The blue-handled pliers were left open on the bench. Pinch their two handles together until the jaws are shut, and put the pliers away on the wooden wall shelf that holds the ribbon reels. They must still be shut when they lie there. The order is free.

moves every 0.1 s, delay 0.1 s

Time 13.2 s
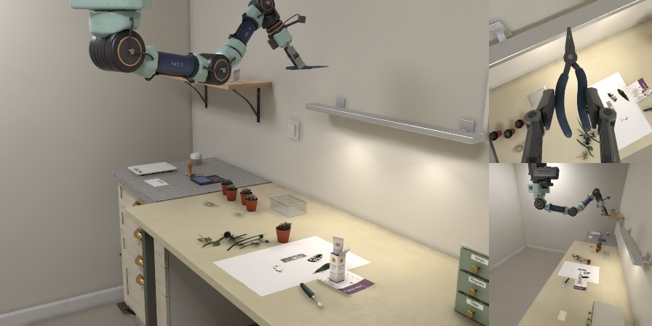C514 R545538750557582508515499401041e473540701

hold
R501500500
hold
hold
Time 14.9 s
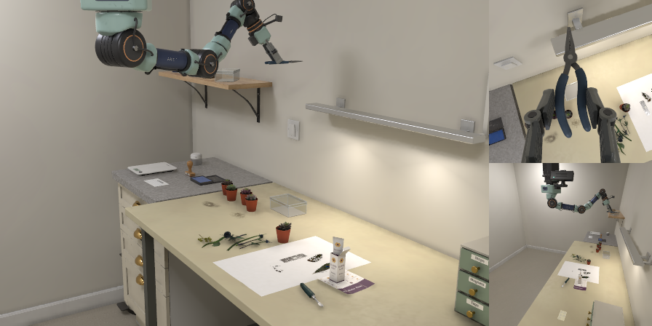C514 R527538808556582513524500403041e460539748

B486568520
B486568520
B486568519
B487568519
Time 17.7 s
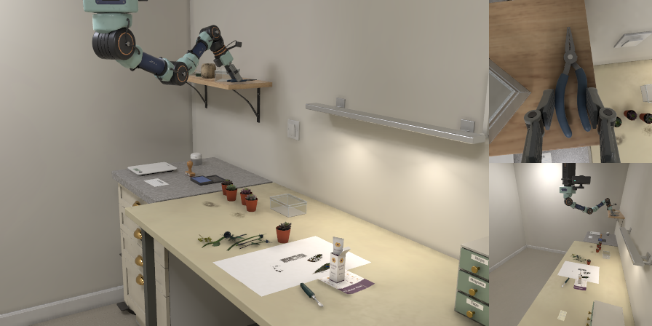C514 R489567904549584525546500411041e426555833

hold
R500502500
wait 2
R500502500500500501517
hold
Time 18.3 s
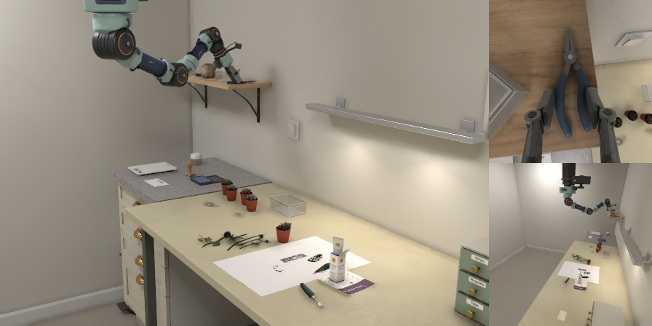C514 R489568904549584525546500411041e426556832

hold
hold
hold
hold
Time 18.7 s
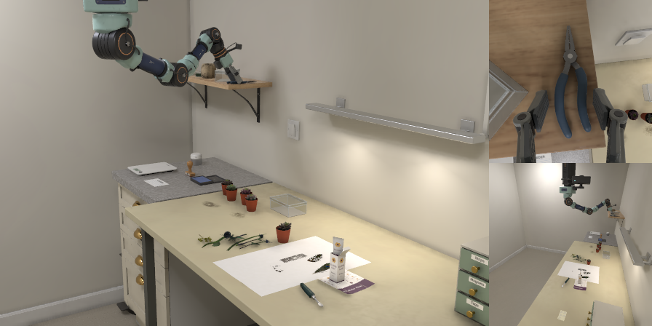C514 R489568904548584525546500411058e426556832

R499493499500499499500
R498480498
R496468495501500499500
R495460493501501498500
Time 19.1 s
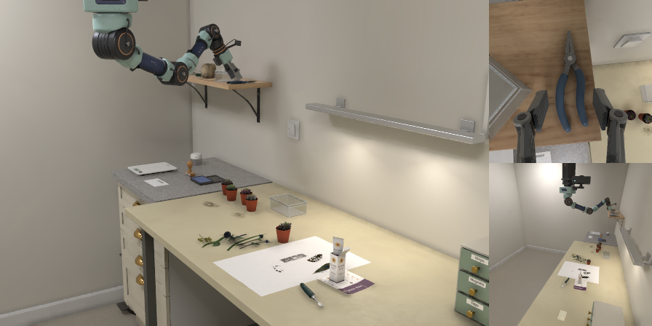C514 R488562904549583526546500411058e426555833

R492458489
R489457485500500498500
R488465483501500498538
R489472485
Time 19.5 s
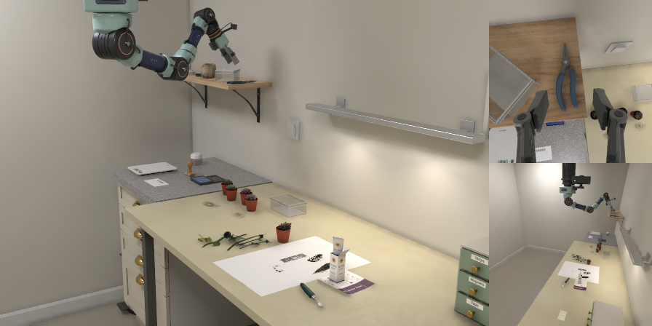C514 R484545898552581527546500411058e426550835

R492482489
R497492495
hold
hold
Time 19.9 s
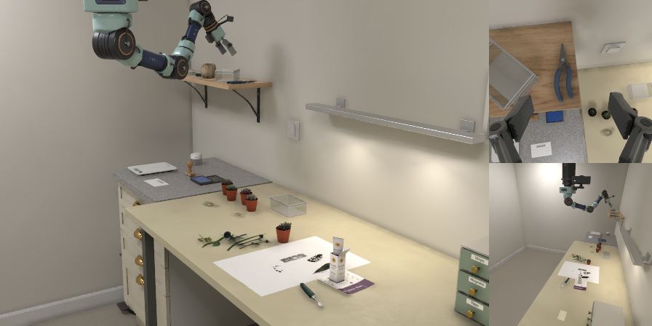C514 R481538894552581527546500411096e426549835

hold
hold
hold
hold
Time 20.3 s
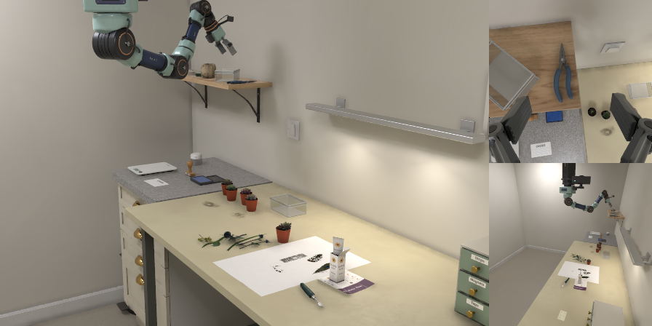C514 R482538894552581527546500411096e426549835

hold
hold
hold
hold
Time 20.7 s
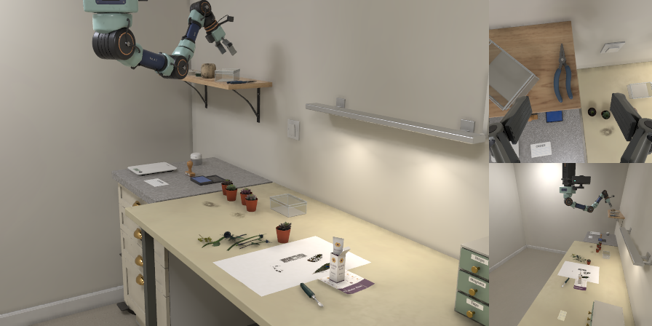C514 R482538894552581527546500411096e426549835

done
